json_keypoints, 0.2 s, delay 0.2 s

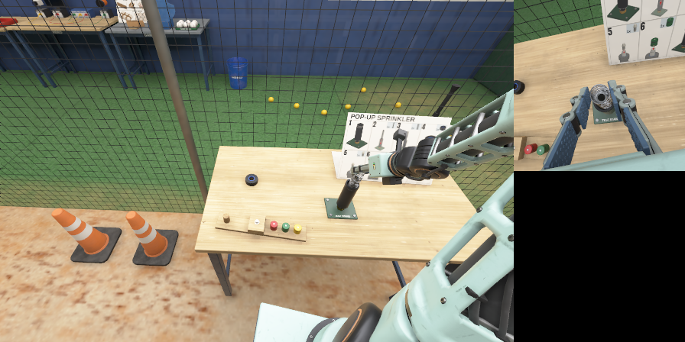R 552 -91 246, 60 16 -79, 26 -96 0, 33. Base. Camera -2 151 777, 66 14 -74, 21 -98 0
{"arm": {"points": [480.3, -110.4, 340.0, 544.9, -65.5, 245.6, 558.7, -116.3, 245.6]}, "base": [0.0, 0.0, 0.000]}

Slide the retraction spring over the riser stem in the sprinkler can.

{"arm": {"points": [479.6, -110.5, 294.0, 544.8, -68.2, 199.6, 557.3, -113.6, 199.6]}, "base": [-0.1, -0.2, 0.000]}
